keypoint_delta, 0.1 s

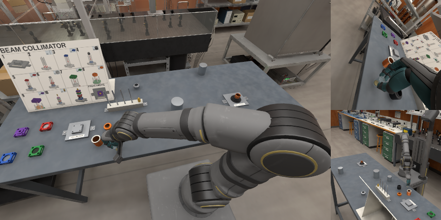R -197 497 223, 0 100 0, -93 0 36, 12, tips 12 24 105, 21 49 106, 6 48 105. Base. Camera 541, 0 78 63, 100 0 0

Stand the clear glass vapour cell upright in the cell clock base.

R522454511489501503511501496t502511497i498493497m499496498
